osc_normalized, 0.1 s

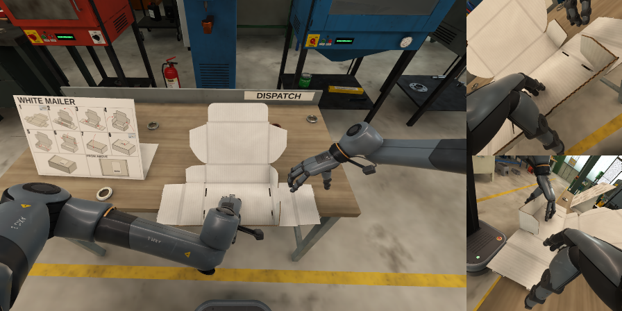R 488 -259 868, -14 0 -99, 0 100 0, 96, tips 17 -13 122, 29 106 123, 6 107 124, -18 107 121. L 388 -3 822, -4 -4 -100, -100 8 4, 96, tips 17 15 121, 29 -106 123, 6 -106 124, -18 -106 121. Base. Head 0 50. Camera 120 1 1465, 65 0 -76, 0 -100 0

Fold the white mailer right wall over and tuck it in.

[0.000, 0.000, 0.000, 0.000, 0.000, 0.000, -1.00, 0.000, 0.000, 0.000, 0.000, 0.000, 0.000, 0.000, 0.000, 0.000, 0.000, 0.000, 0.000, 0.004, -0.001, -0.005, 0.000, 0.000, 0.000, -1.00, 0.000, 0.000, 0.000, 0.000, 0.013, 0.006, 0.000, 0.018, -0.002, 0.000, 0.013, 0.000, 0.000, 0.000, 0.000, 0.000, 0.000]
